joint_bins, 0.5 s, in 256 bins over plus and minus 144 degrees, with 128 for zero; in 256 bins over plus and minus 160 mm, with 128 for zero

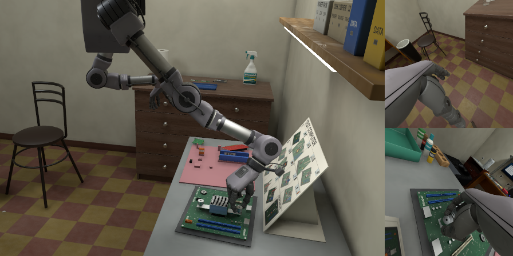R joints 36 10 30 -8 -99 153, 433 -442 52, 0 1 -100, -94 -34 0, 13, tips 14 27 124, 22 65 125, 5 44 63, -12 42 57, -28 39 51. L joints -29 -2 123 -27 -100 139, 219 359 139, 39 3 -92, 69 -67 27, 96, tips 15 12 123, 26 -105 124, 5 -106 125, -16 -106 122, -40 -102 103. Torso joints 618. Base. Camera 143 -1356 713, 12 92 -38, 99 -11 4

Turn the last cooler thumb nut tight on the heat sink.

122 128 141 125 122 121 35 129 128 128 128 128 128 128 128 134 128 127 133 128 127 133 128 128 128 128 128 128 255 128 128 128 128 128 128 128 128 128 128 128 128 128 128 128 128 128 128 128
